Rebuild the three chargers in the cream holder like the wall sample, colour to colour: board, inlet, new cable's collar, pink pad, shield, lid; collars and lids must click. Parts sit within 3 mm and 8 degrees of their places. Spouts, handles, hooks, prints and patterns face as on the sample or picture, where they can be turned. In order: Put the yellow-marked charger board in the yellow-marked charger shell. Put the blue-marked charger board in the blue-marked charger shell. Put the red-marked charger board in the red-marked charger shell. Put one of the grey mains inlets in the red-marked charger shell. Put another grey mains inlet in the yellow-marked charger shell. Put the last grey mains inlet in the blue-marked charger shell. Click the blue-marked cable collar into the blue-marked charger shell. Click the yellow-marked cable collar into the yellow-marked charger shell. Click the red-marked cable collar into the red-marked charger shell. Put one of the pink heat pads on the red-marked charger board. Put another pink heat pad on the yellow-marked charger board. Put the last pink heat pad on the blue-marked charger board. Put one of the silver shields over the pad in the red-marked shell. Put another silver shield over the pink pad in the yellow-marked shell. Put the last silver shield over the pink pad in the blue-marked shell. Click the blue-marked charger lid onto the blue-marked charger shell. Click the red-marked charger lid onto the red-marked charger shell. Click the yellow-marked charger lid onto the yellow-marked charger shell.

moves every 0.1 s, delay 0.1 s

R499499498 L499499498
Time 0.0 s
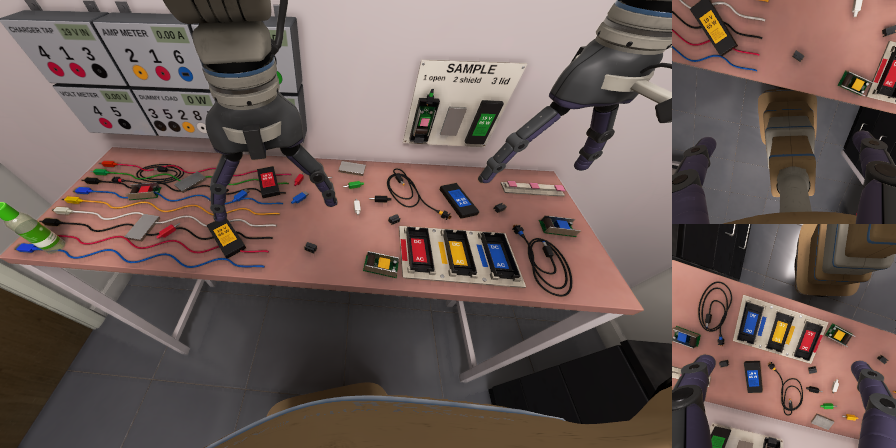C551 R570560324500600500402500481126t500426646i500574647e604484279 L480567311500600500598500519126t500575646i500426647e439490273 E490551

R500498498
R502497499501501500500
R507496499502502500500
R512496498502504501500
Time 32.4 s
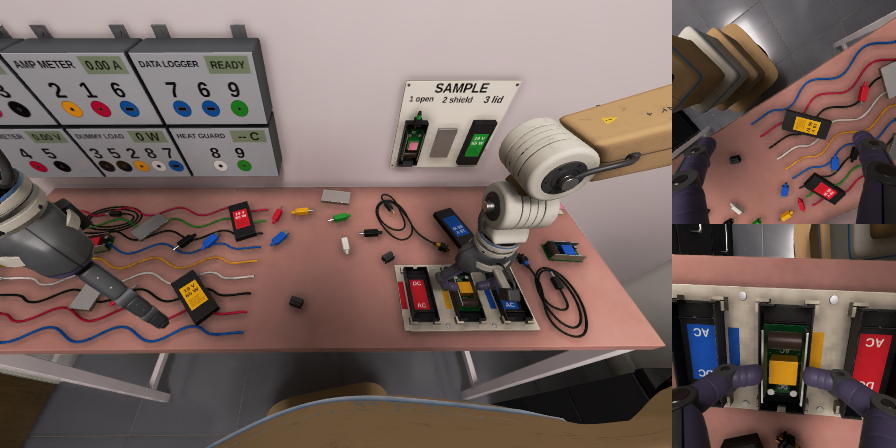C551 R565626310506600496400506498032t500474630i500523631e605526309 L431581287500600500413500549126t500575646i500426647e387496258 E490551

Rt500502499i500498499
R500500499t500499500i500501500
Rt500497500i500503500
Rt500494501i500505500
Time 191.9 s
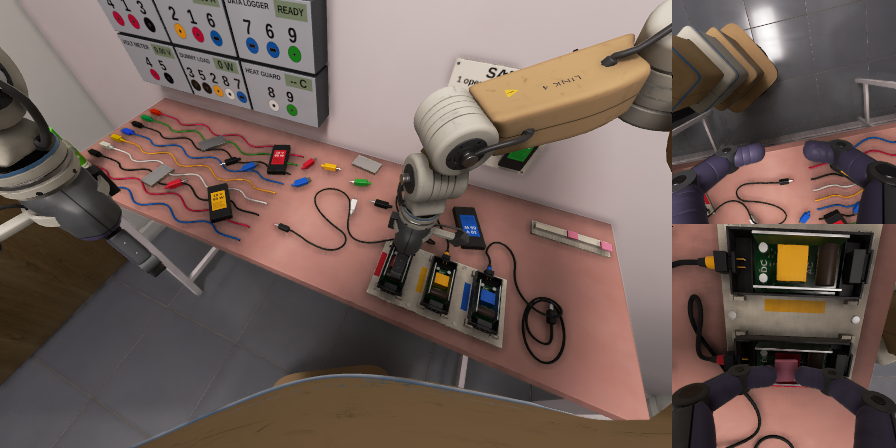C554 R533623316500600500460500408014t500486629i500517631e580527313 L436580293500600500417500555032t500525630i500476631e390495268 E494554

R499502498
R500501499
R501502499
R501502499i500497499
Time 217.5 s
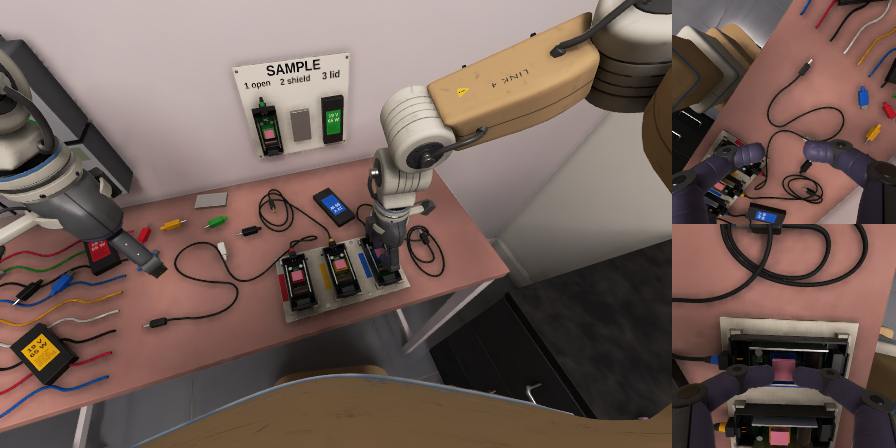C554 R523624320500600500530500405015t500484630i500515630e567522312 L436581293500600500417500555032t500525630i500476631e390496268 E494554

R501502499
R501503499
Rt500501500i500499500
Rt500499500i500501500
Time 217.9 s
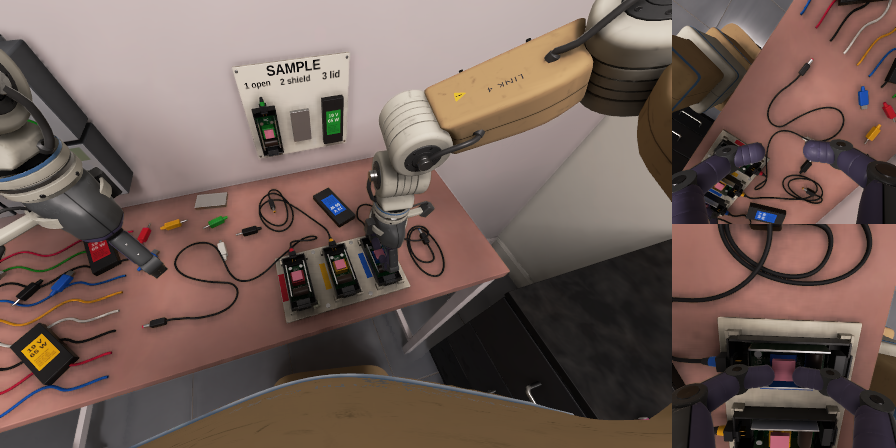C554 R523626320500600500530500405015t500484630i500515630e566523312 L436581293500600500417500555032t500525630i500476631e390496268 E494554

Rt500496500i500503500
Rt500494501i500506500
Rt500495500i500506500
hold
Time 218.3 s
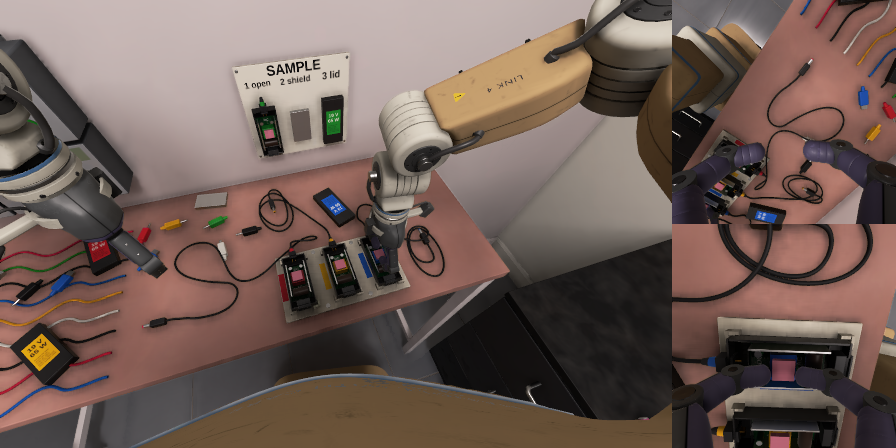C554 R523626320500600500530500405022t500479630i500518630e566523313 L436581293500600500417500555032t500525630i500476631e390496268 E494554

hold
hold
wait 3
E508500
E530500
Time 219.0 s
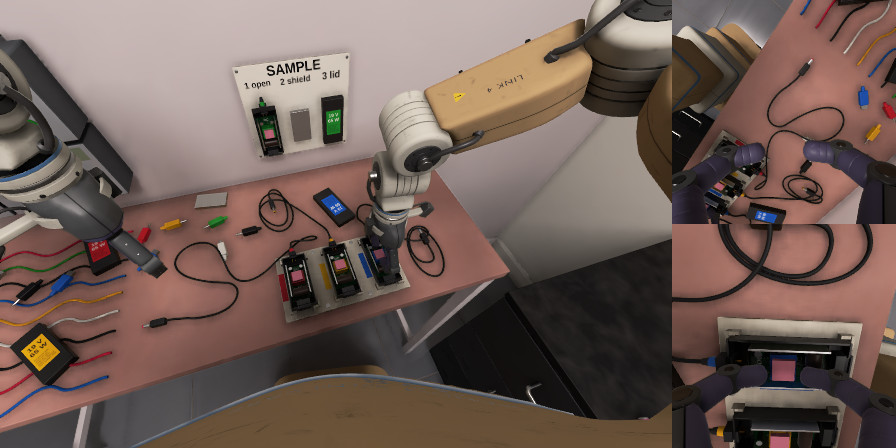C554 R523626320500600500530500405027t500478630i500521630e566523312 L436581293500600500417500555032t500525630i500476631e390496268 E494554

E563500
E597500
E620500
E628500
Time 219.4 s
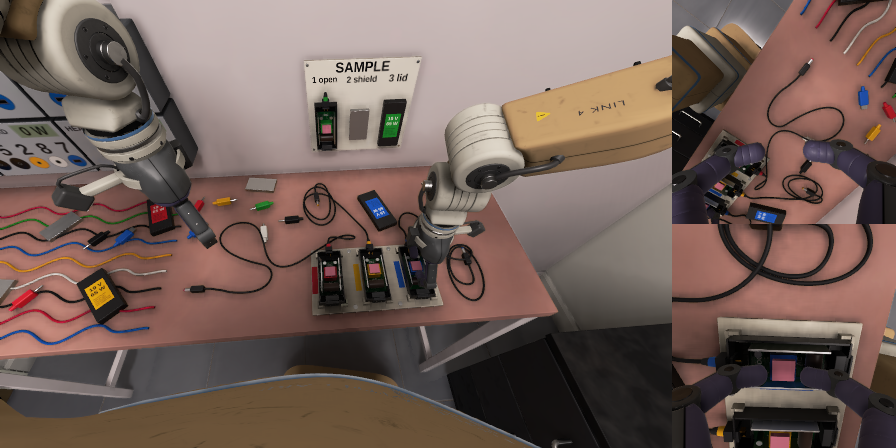C554 R547626311500600500502500400027t500478630i500521630e586523291 L455581309500600500435500576032t500525630i500476631e404496297 E510554

E619500
R500499498 E596500
E561500
hold
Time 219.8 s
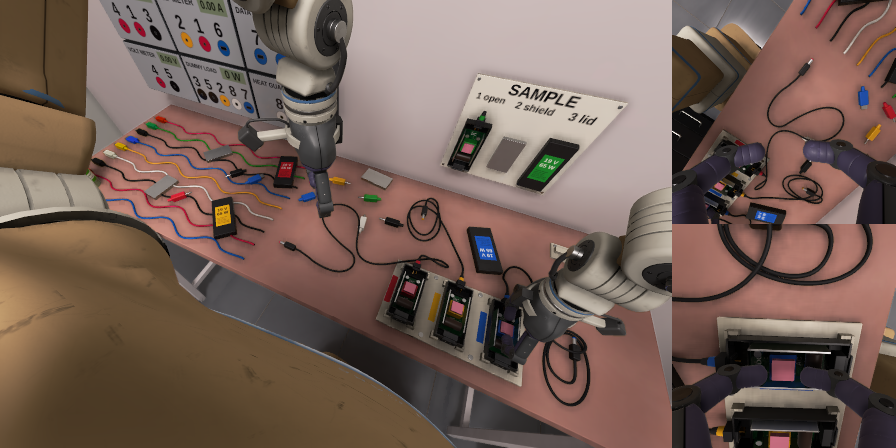C554 R578626280500600500455500411027t500478630i500521630e604523244 L497581321500600500478500598032t500525630i500476631e446496335 E538554

hold
hold
hold
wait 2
R500493499 L497502503t500505500i500495500
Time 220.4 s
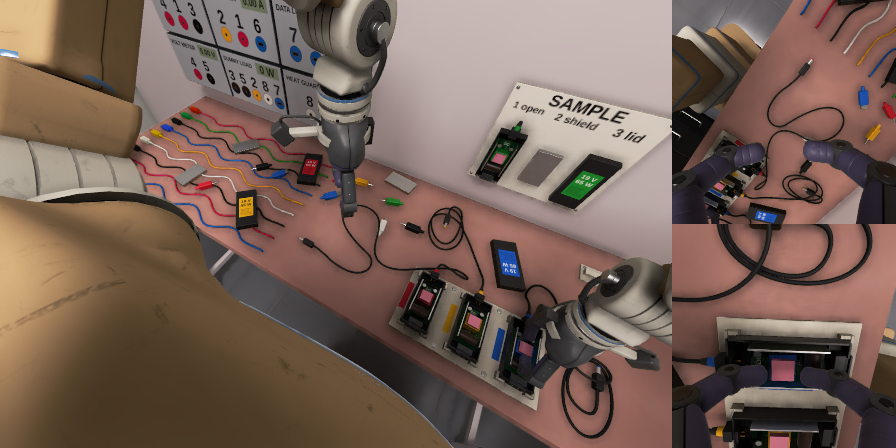C554 R581626275500600500449500414027t500478630i500521630e605523238 L503581322500600500485500599032t500525630i500476631e453496339 E542554

R500486498500501500500 L494506509500499500500t500509500i500491500
R501476493500505500500 L489513519500497500500
R502466487500511500500 L484519528500497501500
R505461480500520500500 L481523534500496501500
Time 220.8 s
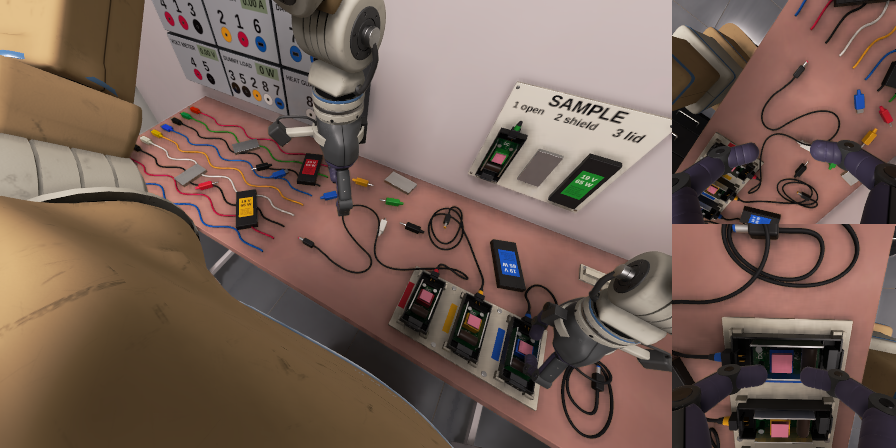C554 R581620274500600500446500416027t500478630i500521630e605520236 L500585326500600500483500599046t500532631i500469631e450499341 E542554

R507459473500529500500 L479526537501494501500
R509460469500535500500e512476466 L478527538501493501500
R510460466500539501500e511476463 L478527539501492501500e484521506
R509461466499539501500 L476525539501491501500e485518505
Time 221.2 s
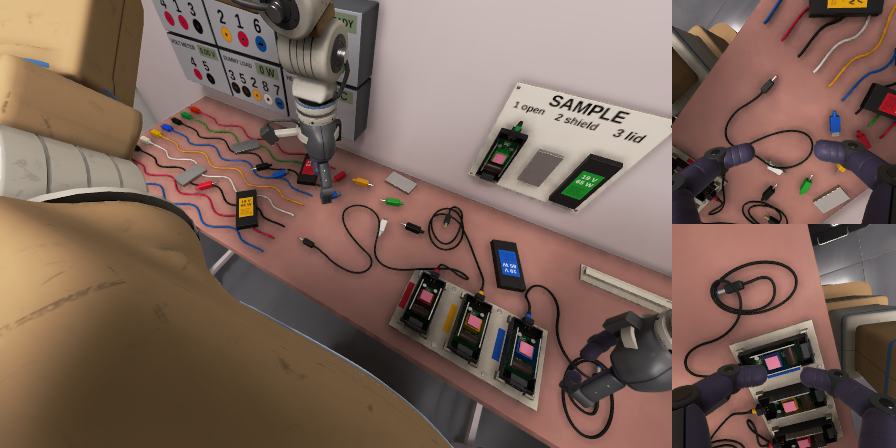C554 R585603264501600501418501443027t500478630i500521630e611509223 L492596342499600499475501597050t500534630i500467631e442509346 E542554

R509463466499536501500 L473523537501490501500e485518504
R509465468499530500500 L468522536501489501500e483517502
R507469473499522500500e497480466 L464519533501488502500
R504478480499512501500e495483476 L460515531500487502500
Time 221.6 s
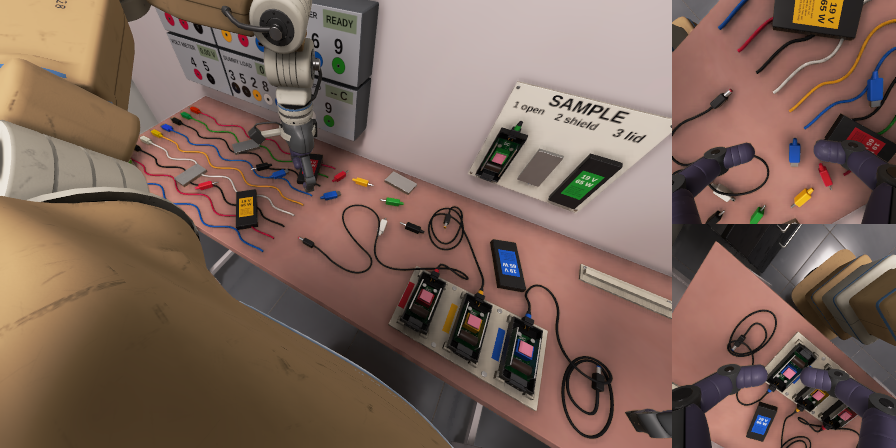C554 R589588250501600501400501491027t500478630i500521630e614500205 L480607359497600498461501592050t500534630i500467631e434517347 E542554

R502486488499505501500 L456511527500486502500
R502493494 L453507523500486502500
L452504519500487502500
R500499498 L450502517500487502500
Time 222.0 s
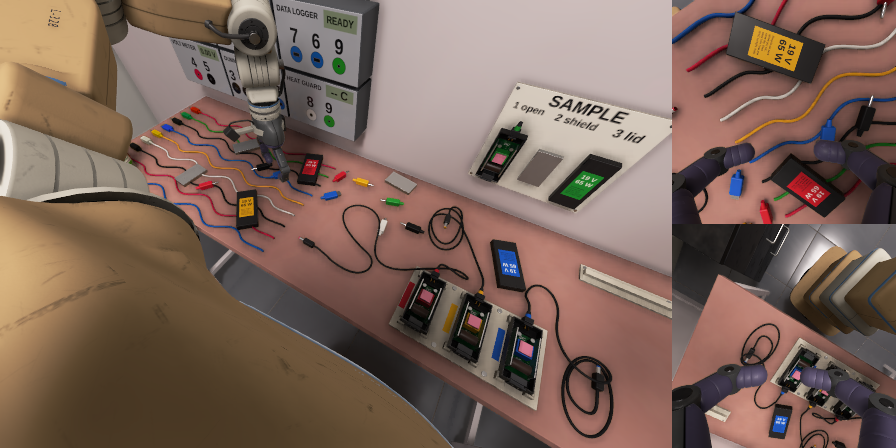C554 R591581245500600501400500503027t500478630i500521630e614496197 L461613371495600495444501583050t500534630i500467631e424523346 E542554

L449501516500488501500
L449501515500490501500
L448500515500491502500
L449500515500492502500
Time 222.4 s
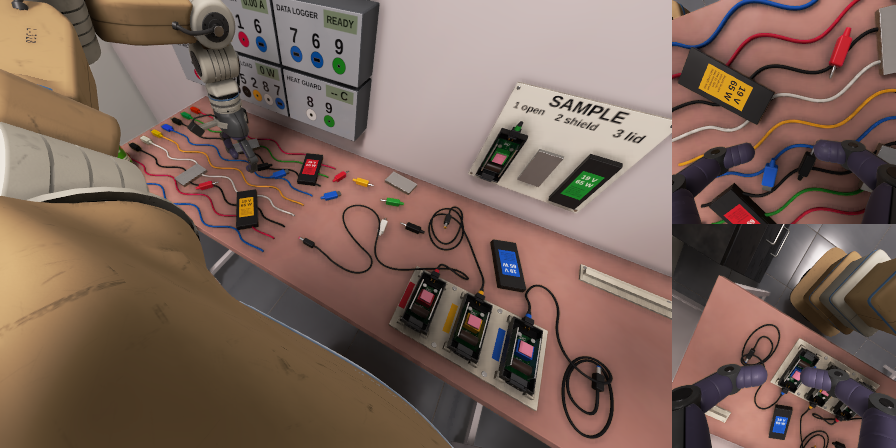C554 R591581245500600500400500503027t500478630i500521630e614495197 L439615379495600493430502572050t500534630i500467631e414528342 E542554

L449501516500492502500
L449504515500494502500e504510504
L451508514501495501500e510513506
L456515512501496501500e516516510
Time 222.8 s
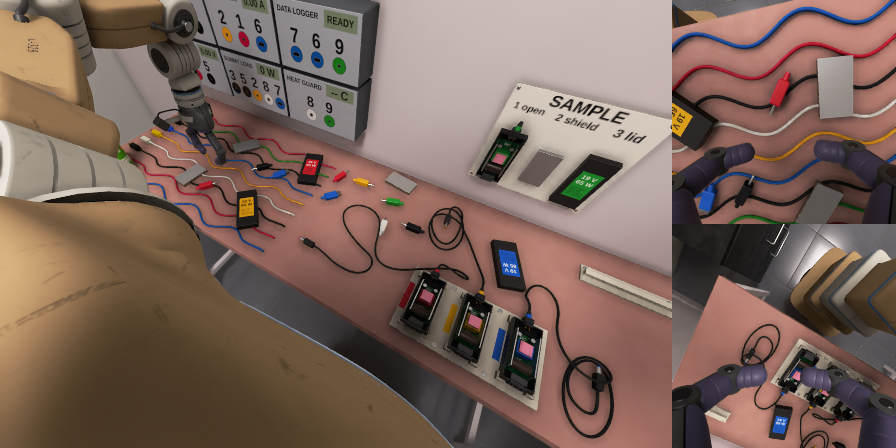C554 R591581245500600500400500503027t500478630i500521630e614496197 L417617385494599491423501563050t500534630i500467631e413531342 E542554

R500499498 L465519509501498501500
L480518504
L492513501501500501500
L498506499
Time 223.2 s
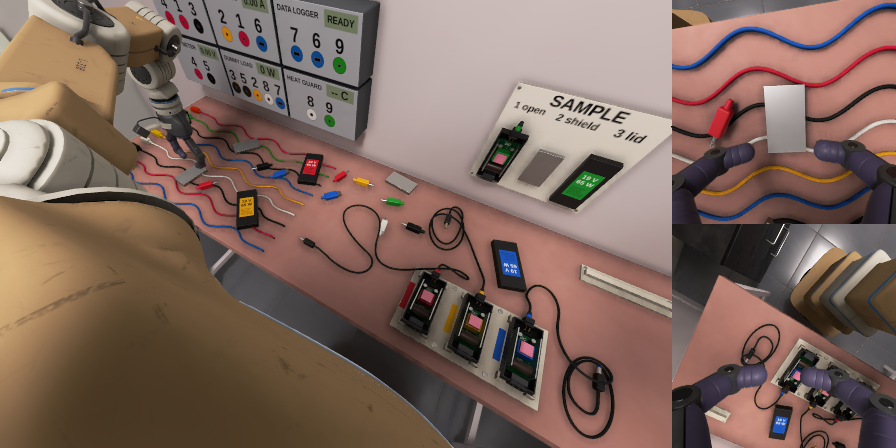C554 R591581244500600500400500503027t500478630i500521630e614496196 L402624389494599491420501560050t500534630i500467631e419538345 E542554

hold
hold
hold
hold
hold
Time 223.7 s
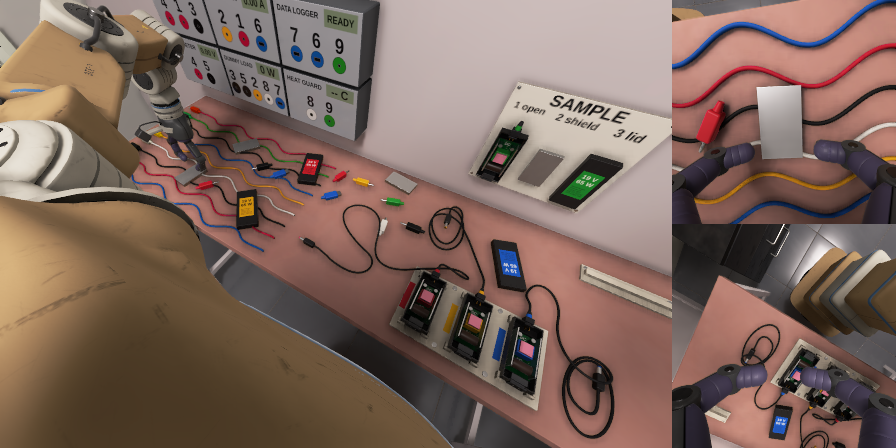C554 R591581244500600500400500503027t500478630i500521630e614495196 L401626390494599491420500560050t500534630i500467631e419539345 E542554

L502498497
hold
L502497497
hold
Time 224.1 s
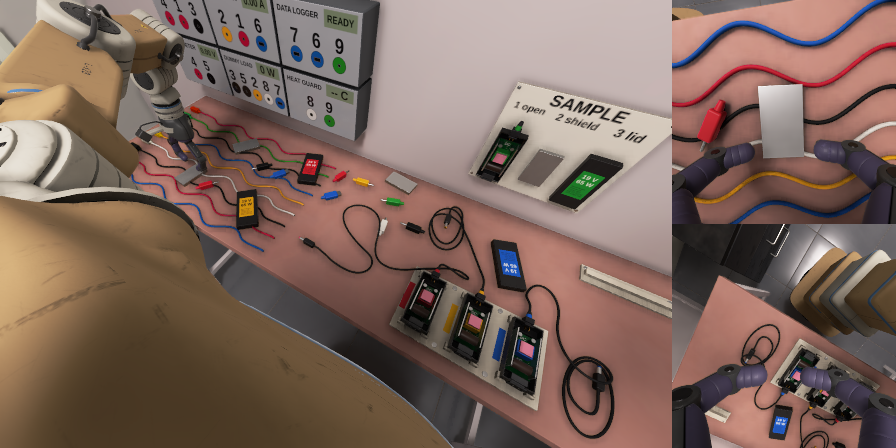C554 R591581244500600500400500503027t500478630i500521630e614496196 L401626390494599491420500560050t500534630i500467631e419539345 E542554

hold
L498503494
L497507492
L498508493
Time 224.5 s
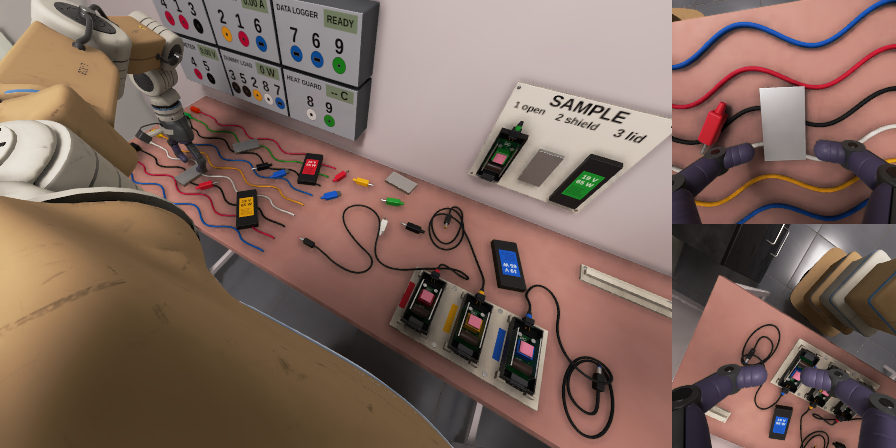C554 R591581244500600500400500503027t500478630i500521630e614496196 L401628388494599491420500560050t500534630i500467631e418539345 E542554

L499507496
L500506497
L500504498e504508502
L500502498
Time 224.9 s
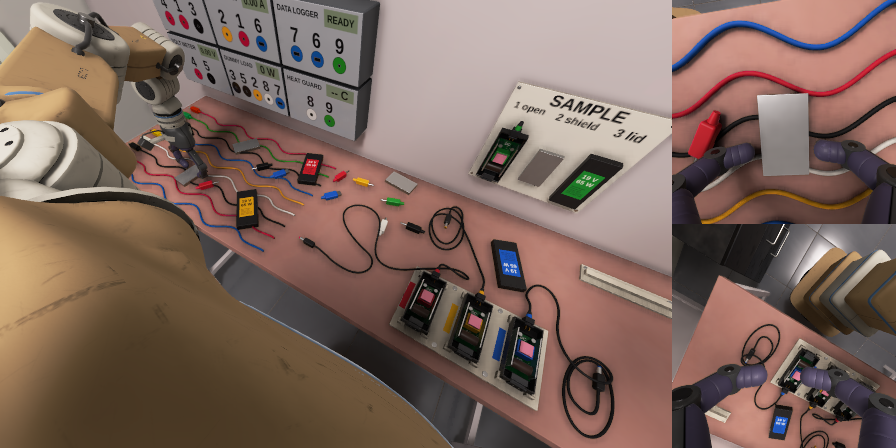C554 R591581244500600500400500503027t500478630i500521630e614495196 L401631388494599491420500560050t500534630i500467631e416540344 E542554

hold
hold
Lt500495500i500506500
hold
hold
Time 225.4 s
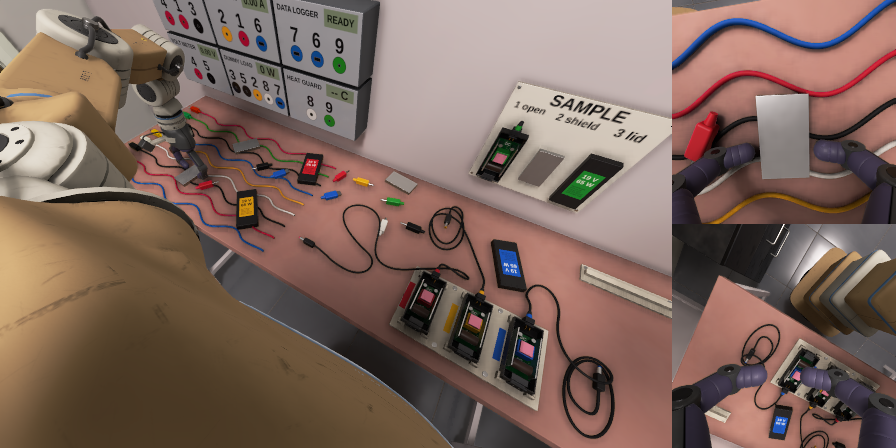C554 R591581244500600500400500503027t500478630i500521630e614495196 L401632388494599491420500560048t500533630i500468631e417542344 E542554

Lt500495500i500505500
Lt500498499i500501499
Lt500497498i500504498
Lt500495498i500507497
Lt500496499i500506498
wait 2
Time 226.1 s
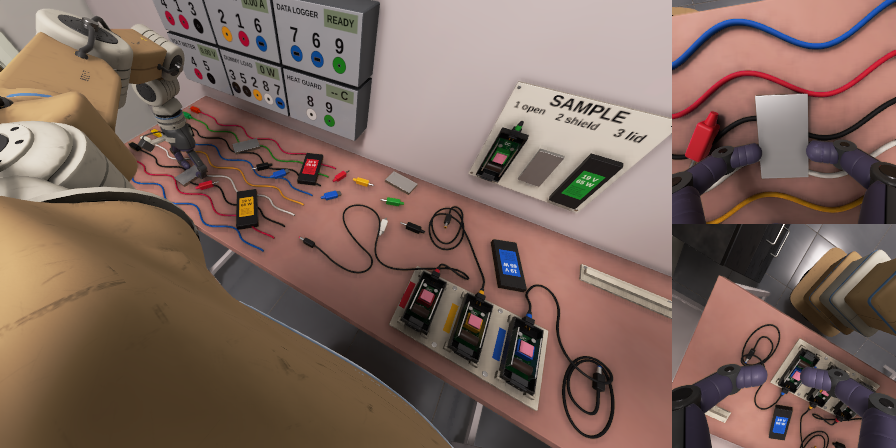C554 R591581245500600500400500503027t500478630i500521630e614495197 L401632388494599491420500560037t500527630i500474630e417542344 E542554

hold
L501492498
L503484498
L509473496
L518465492500499500500t500496498i500506498
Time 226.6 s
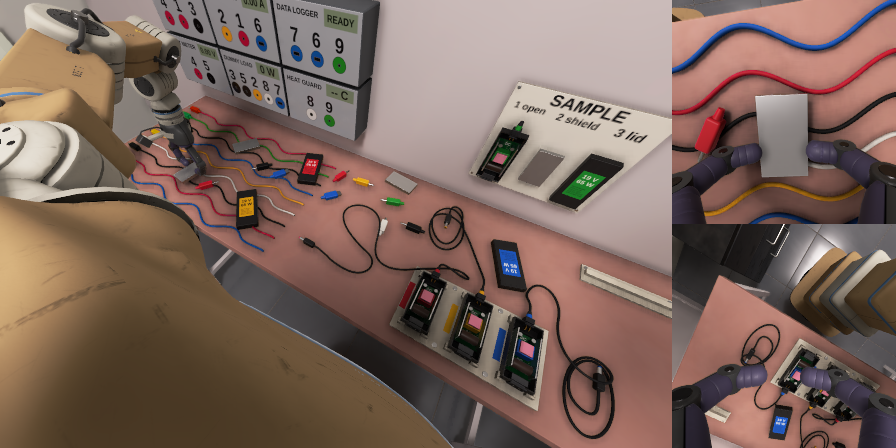C554 R591581244500600500400500503027t500478630i500521630e614495196 L401628388494599492420500560036t500527630i500474630e416540344 E542554

L529469486
L537478480
L543487476
L547494473499499500500
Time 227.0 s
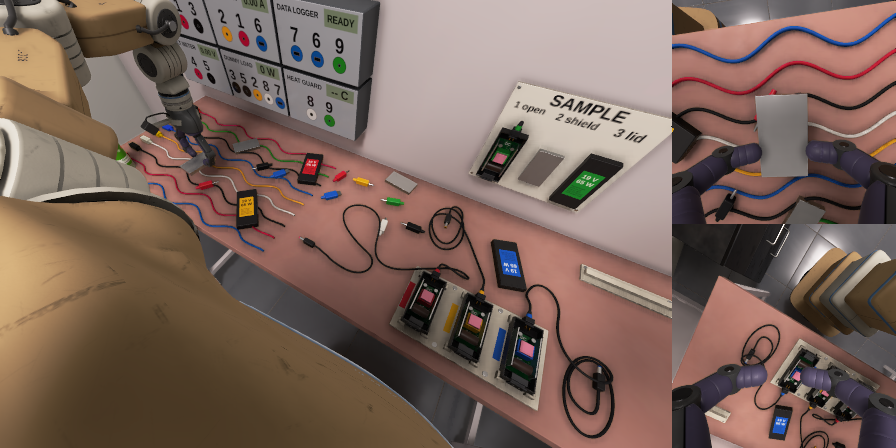C554 R591581244500600500400500503027t500478630i500521630e614495197 L415617382494600492420499560036t500527630i500474630e409533339 E542554

L548498471
L549498471
L549498471499499499500
L550499471499498499500
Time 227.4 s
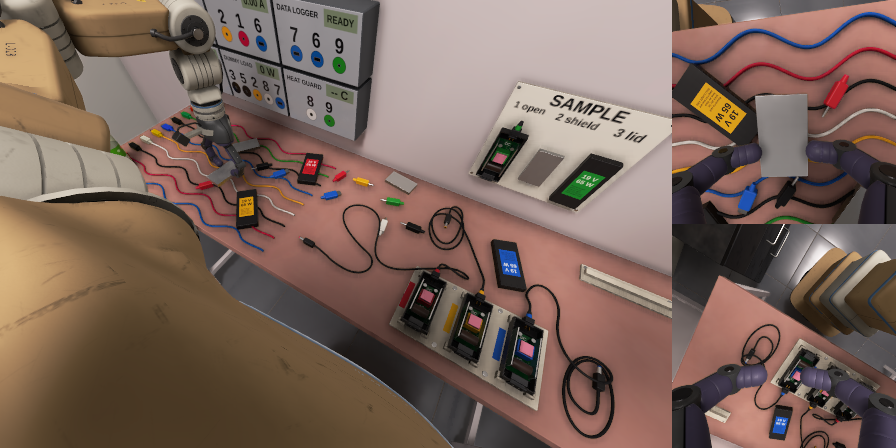C554 R591581245500600500400500503027t500478630i500521630e614495197 L436616372493599492419499559036t500527630i500474630e408531339 E542554

L550499471
L551499471499498499500e527485513
L551499471
L550499471499498499500
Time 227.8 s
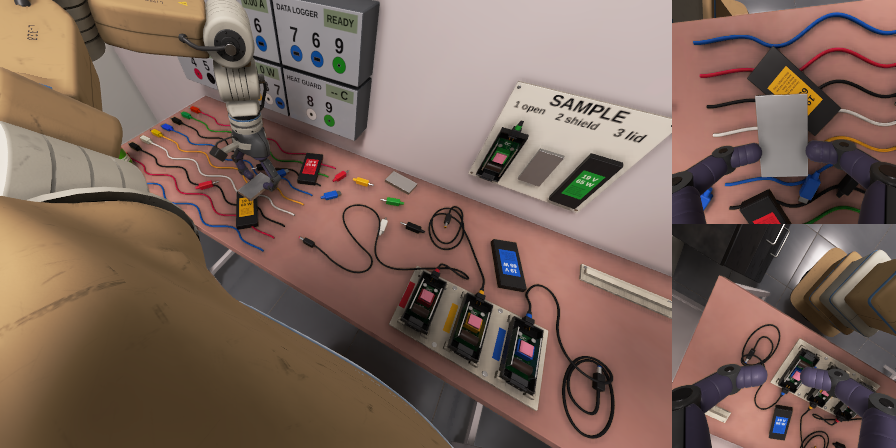C554 R591581245500600500400500503027t500478630i500521630e614495197 L457616361493599493418498557036t500527630i500474630e417526343 E542554

L549499471
L550499471499498499500
L550500470e546492509
L549500470499498499500e548493506
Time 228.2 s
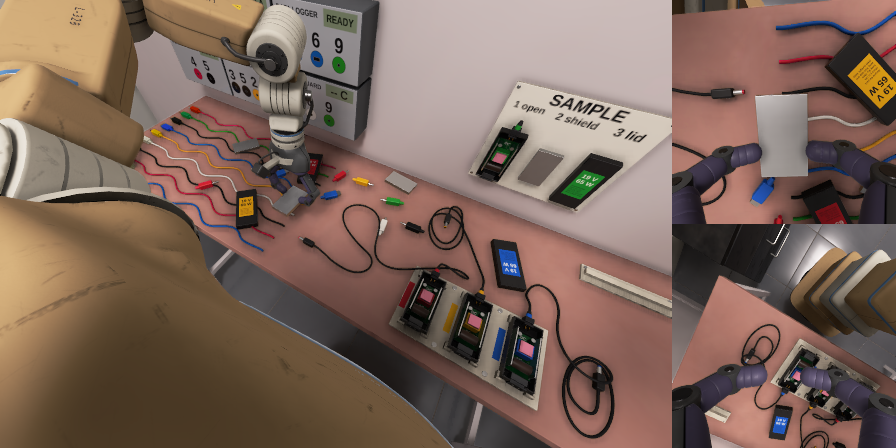C554 R591581245500600500400500503027t500478630i500521630e613495197 L478616349493599493416498555036t500527630i500474630e433522349 E542554

L547499469e549495502
L546499467499499499500
L545499466499499499500
L544499466499498499500
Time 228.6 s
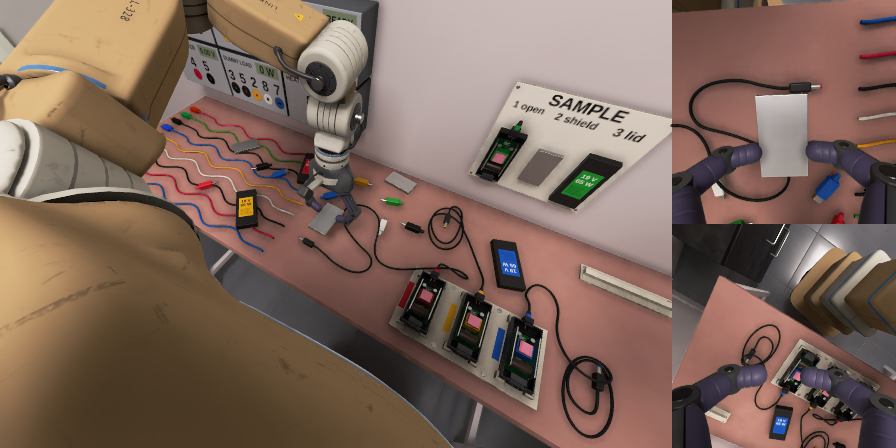C554 R590581245500600500400500503027t500478630i500521630e613495197 L498616337494599492415499553036t500527630i500474630e454519350 E542554

L544499464
L542499463
L541499463500499499500e546501482
L541499463e545500478
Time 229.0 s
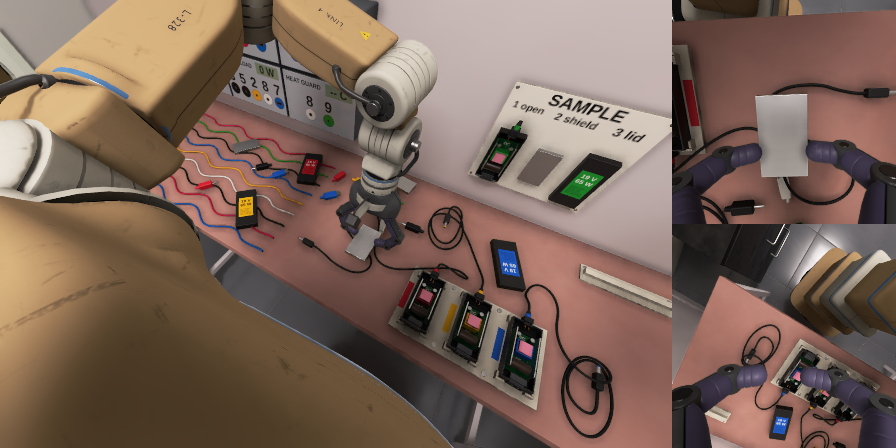C554 R590581244500600500400500503027t500478630i500521630e613495197 L518616322494599491415499552036t500527630i500474630e475521346 E542554

L540499464
L540500463
L538504465
L532510470500499500500
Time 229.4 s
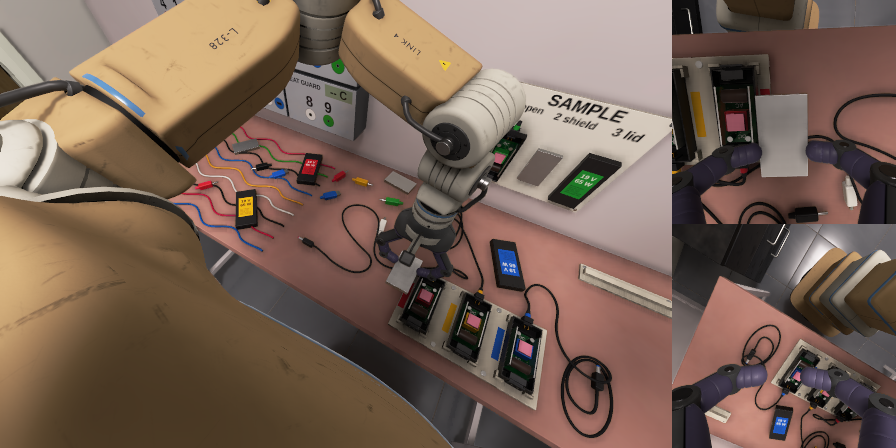C554 R590581245500600500400500503027t500478630i500521630e613495197 L536617306494599492414499551036t500527630i500474630e494522335 E542554

L522512478
L510512488
L502508496
hold
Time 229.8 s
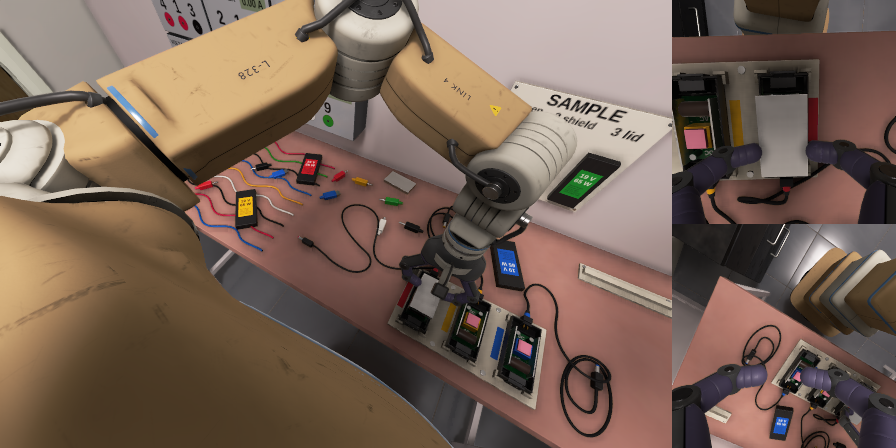C554 R590581245500600500400500503027t500478630i500521630e612495197 L544622298494599491414499551036t500527630i500474630e505527326 E542554

hold
L499499500500500499500
hold
hold
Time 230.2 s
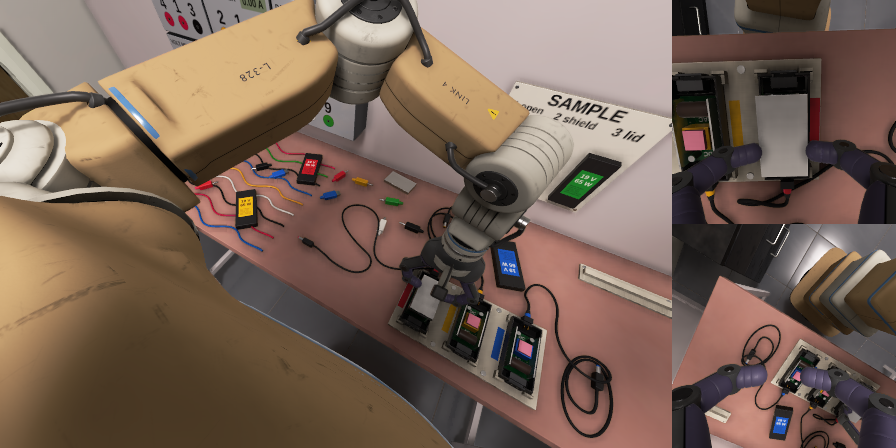C554 R590581245500600500400500503027t500478630i500521630e613495197 L544623298494599491414500551036t500527630i500474630e505528326 E542554

hold
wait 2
L496499501
hold
hold
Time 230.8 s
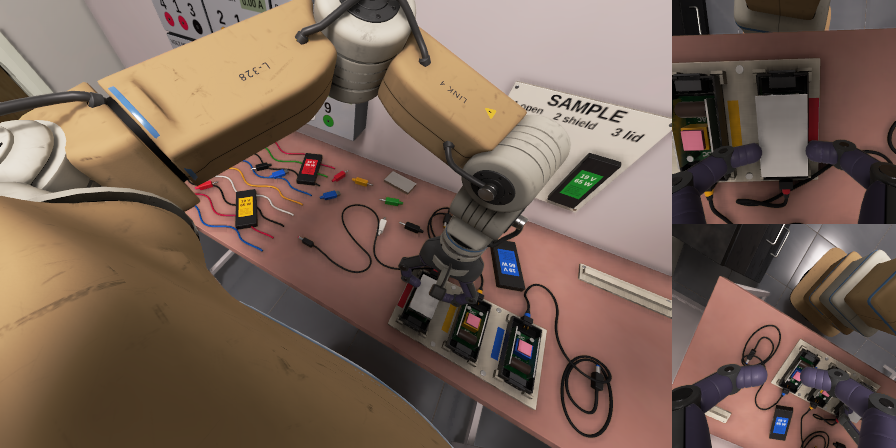C554 R590581245500600500400500503027t500478630i500521630e613495197 L544623299495599491414500551036t500527630i500474630e505528326 E542554

L498499500
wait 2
L498500499500500499500
L498501498501501497500
L497501498501501497500
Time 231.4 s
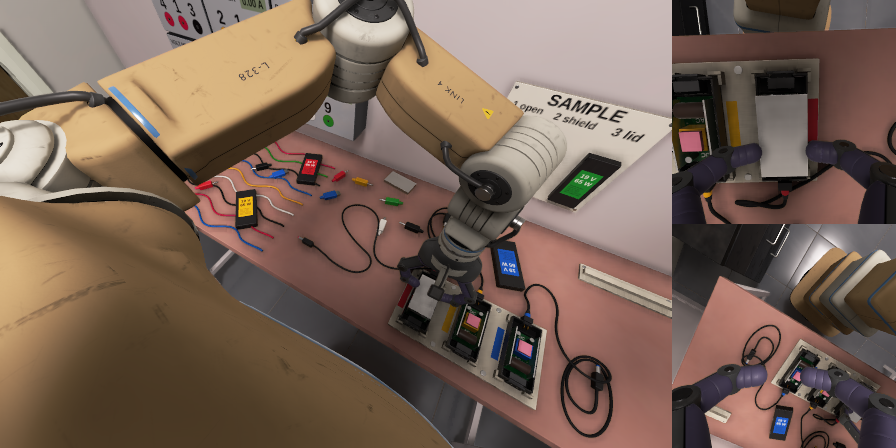C554 R590581245500600500400500503027t500478630i500521630e613495197 L544623299496600492414500551036t500527630i500474630e504528327 E542554

L498501499
L498501500
L498502500
L498503500
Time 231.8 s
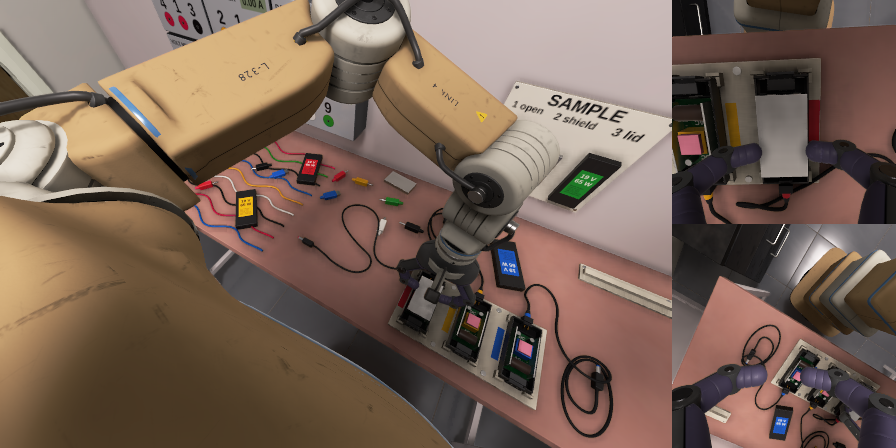C554 R590581245500600500400500503027t500478630i500521630e613495197 L543624298498600492414502551036t500527630i500474630e504529327 E542554

L498503499t500497499
L498502500t500498500i500503500
L498502500t500500501i500499500
Lt500502500i500497500
Lt500505501i500495501
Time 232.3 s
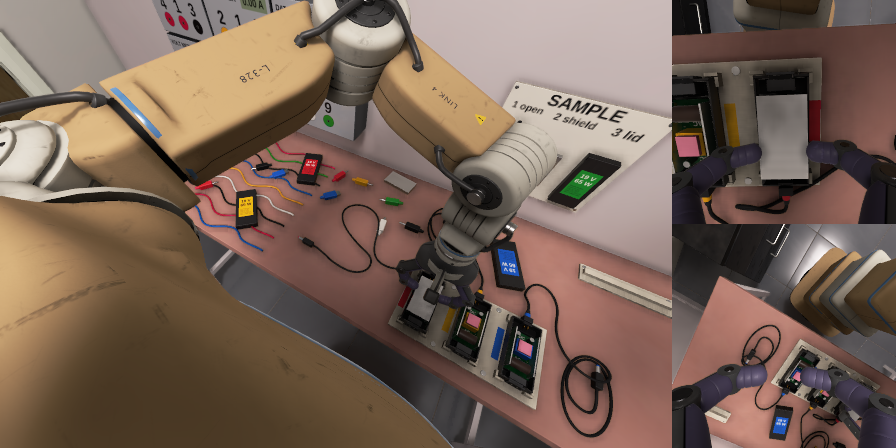C554 R590581245500600500400500503027t500478630i500521630e613495197 L544625298498600492414502551037t500527629i500473630e504529328 E542554

Lt500505501i500495502
hold
hold
Lt500501500
hold
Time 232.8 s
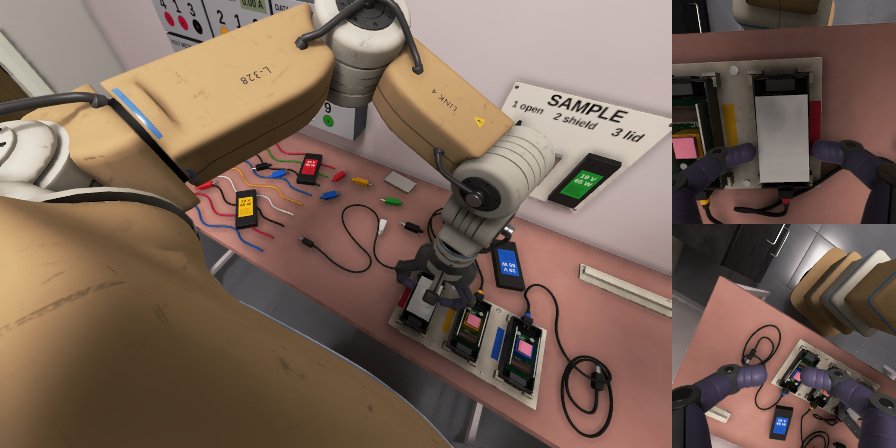C554 R590581245500600500400500503027t500478630i500521630e613495197 L543626298497600492414502551047t500532630i500468631e504530327 E542554

hold
L498498498505500498500e503495496
L496498495509500496500
L495499494510500495500
L496499495509500495500
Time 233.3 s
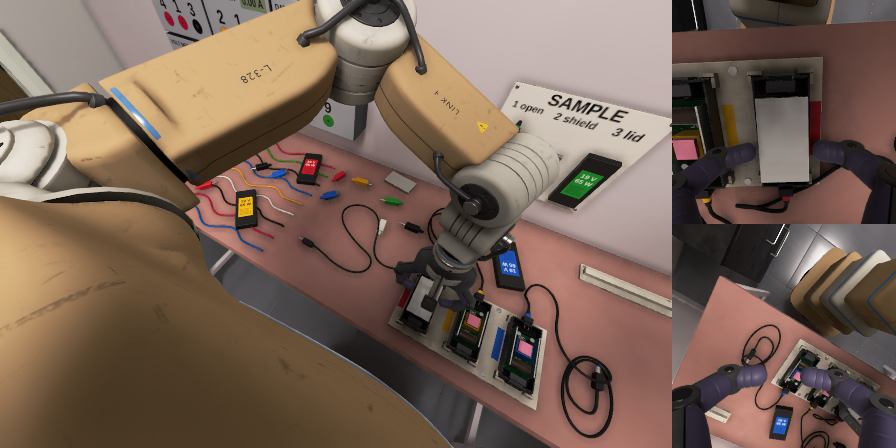C554 R590581244500600500400500503027t500478630i500521630e613495197 L543625297500600499414501551048t500533630i500468631e505528326 E542554

L498498497506500496500
L498497499
hold
hold
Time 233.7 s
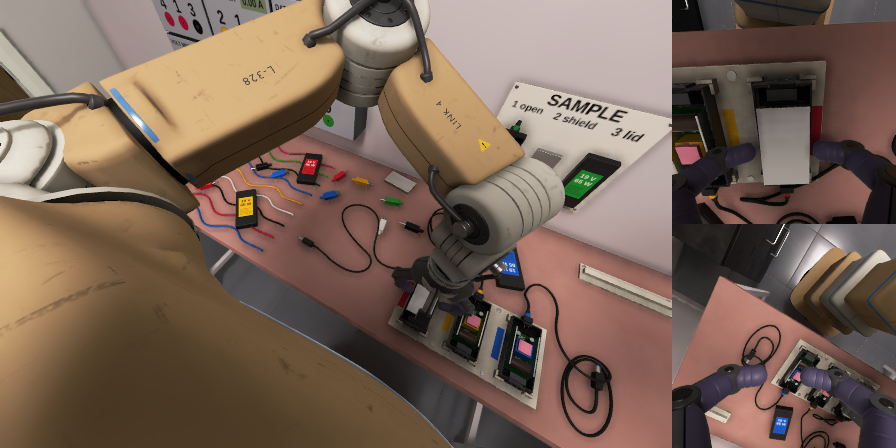C554 R590581245500600500400500503027t500478630i500521630e613495197 L543625297505600508414501552048t500533630i500468631e507527323 E542554

Lt500496499i500504499
hold
Lt500496500
Lt500493500i500505500
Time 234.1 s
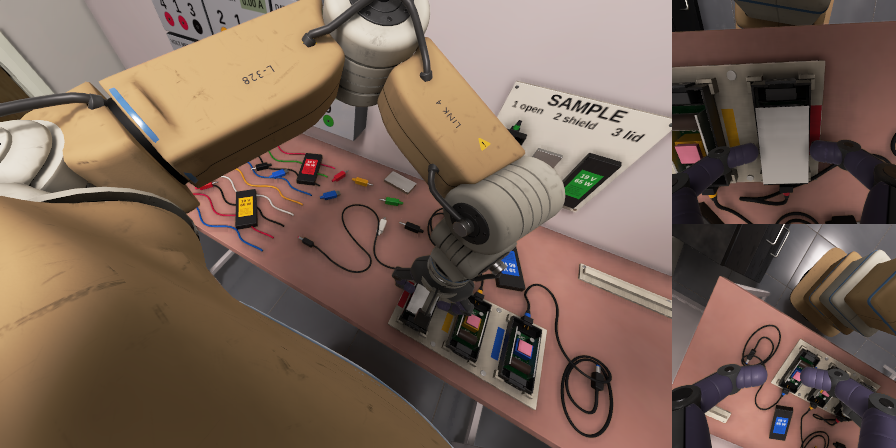C554 R590581245500600500400500503027t500478630i500521630e613495197 L543625296505600508414501552042t500529630i500471631e507527323 E542554

Li500505500
Lt500500501i500502500
Lt500500499i500504498
Lt500498498i500506497
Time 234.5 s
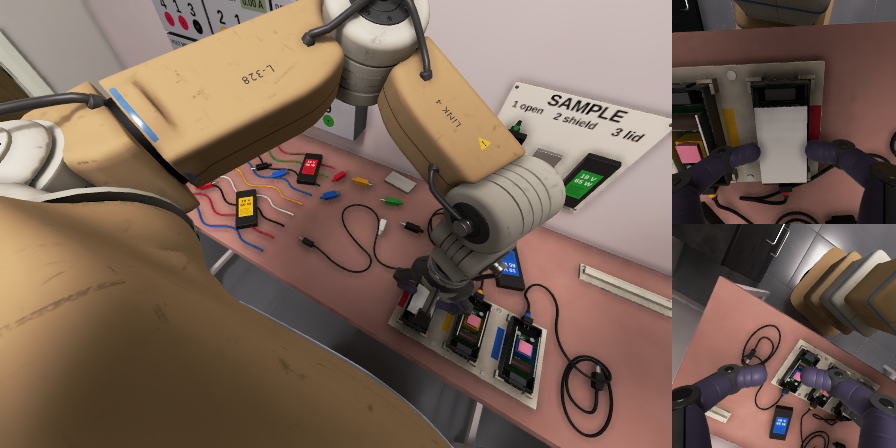C554 R590581245500600500400500503027t500478630i500521630e613495197 L543625296505600508414501552038t500527630i500472631e507527323 E542554

Li500505498
Lt500497499i500505499
hold
Lt500496499i500506499
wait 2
L498498500
L498496500
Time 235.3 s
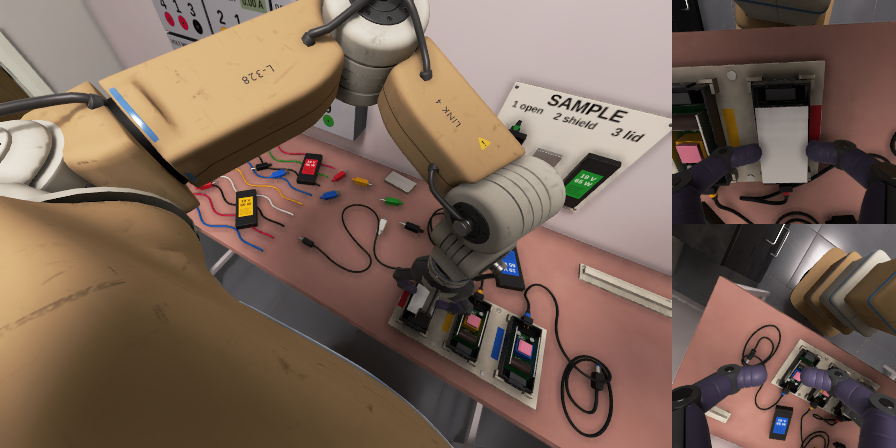C554 R590581245500600500400500503027t500478630i500521630e613495197 L543625296505600508414501552037t500527630i500473630e507527323 E542554

L499494499
L499493499
hold
hold
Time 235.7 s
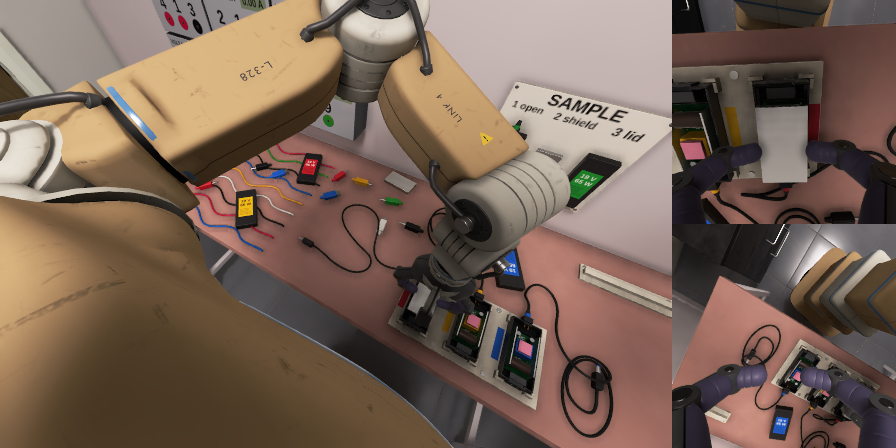C554 R590581245500600500400500503027t500478630i500521630e613495197 L542623296505600508414500552036t500527630i500473631e507526323 E542554

hold
L499500502495500502500
L500501503491500503500
L500501502493500502500
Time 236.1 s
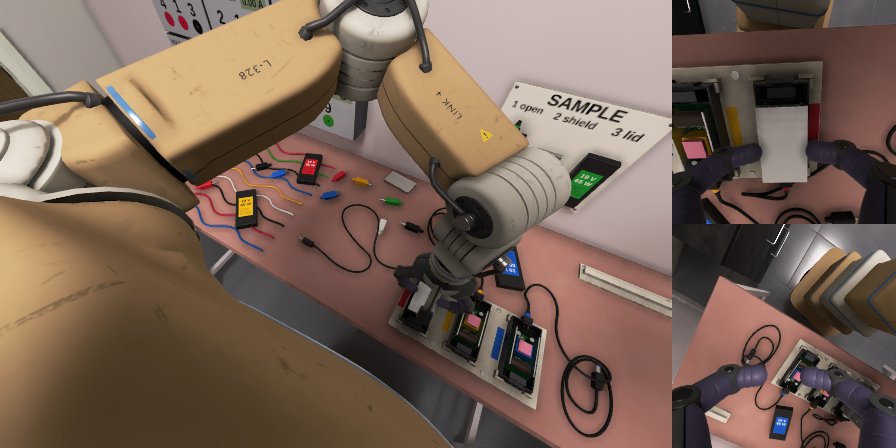C554 R590581245500600500400500503027t500478630i500521630e613495197 L543623297504600505414501551036t500527630i500473631e506526325 E542554

L499501501497500501500
L498501499
L498502499
L498502500
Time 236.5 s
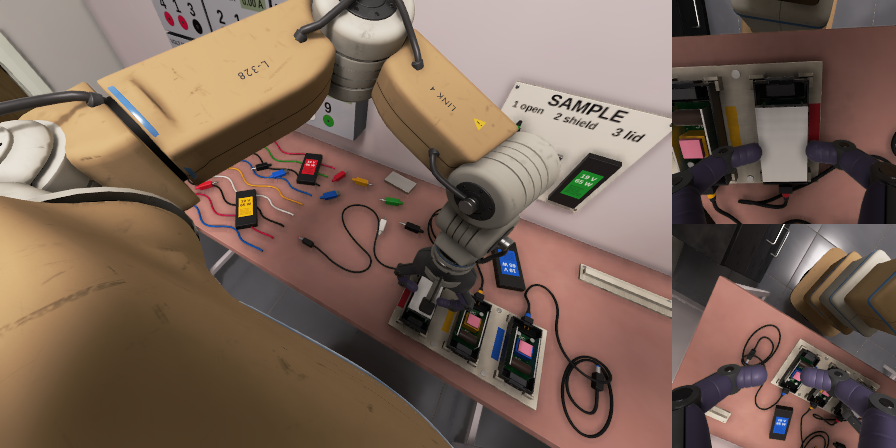C554 R590581244500600500400500503027t500478630i500521630e613495197 L543624297502600499414502551036t500527630i500474631e504528327 E542554

L499502500t500497499i500505498
L499501500t500499500i500502500
Lt500501500i500499500
Lt500504500i500496500
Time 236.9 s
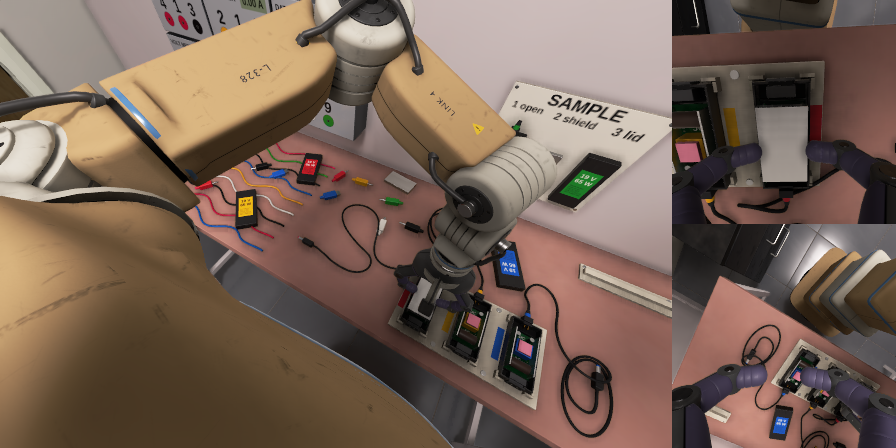C554 R590581245500600500400500503027t500478630i500521630e613495197 L543625297502600499414502551036t500527630i500474631e505529327 E542554

Lt500506500i500494500
hold
L498499500
hold
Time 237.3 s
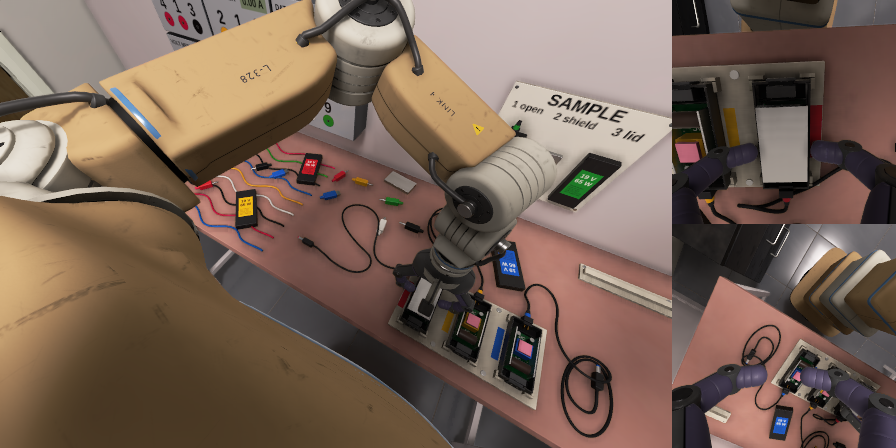C554 R590581245500600500400500503027t500478630i500521630e613495197 L543625297502600499414502551046t500532630i500469631e505529327 E542554

Lt500501501
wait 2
L498493500
L498485500
L499474499e497482499
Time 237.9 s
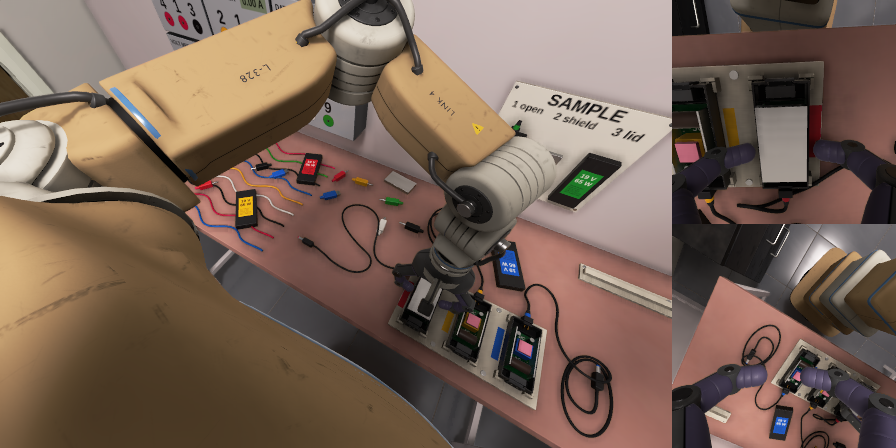C554 R590581245500600500400500503027t500478630i500521630e613495197 L543625297502600499414502551049t500533631i500468631e504528327 E542554

L499468500e495476499
L498472500
L498482500
L499490500
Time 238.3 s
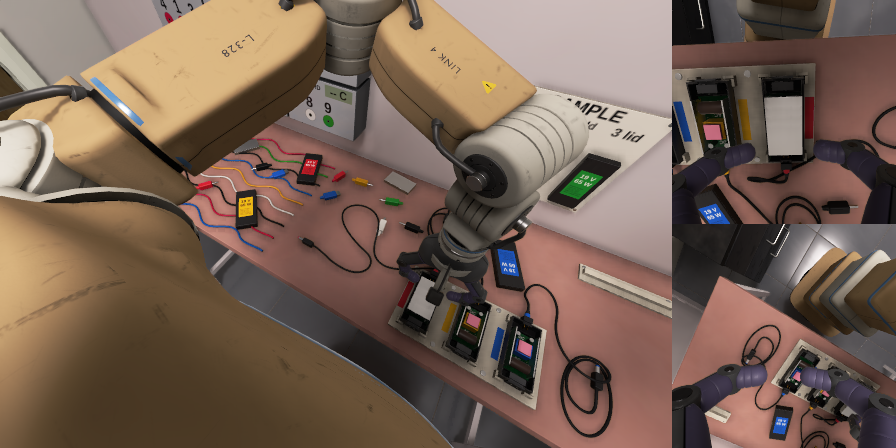C554 R590581245500600500400500503027t500478630i500521630e613495197 L543614297502600499414502551049t500533631i500468631e502520327 E542554

L499496500
hold
hold
B498503498
